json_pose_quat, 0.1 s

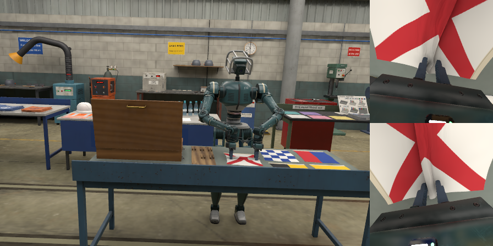R 510 -103 3, -1 0 -100, 100 -2 0, 22. L 520 85 4, 1 -1 -100, -100 2 -1, 22. Base. Camera 2491 -476 663, -98 1 -20, 0 100 3
{"right": {"position": [0.510, -0.103, 0.003], "rotation": [0.000, -0.715, -0.700, 0.003], "gripper": 0.022}, "left": {"position": [0.520, 0.085, 0.004], "rotation": [0.000, -0.700, 0.714, -0.005], "gripper": 0.022}, "base": [0.000, 0.000, 0.000]}

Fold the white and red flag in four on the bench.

{"right": {"position": [0.509, -0.104, -0.001], "rotation": [0.002, -0.715, -0.699, 0.006]}, "left": {"position": [0.520, 0.086, 0.000], "rotation": [0.000, -0.700, 0.714, -0.006]}}
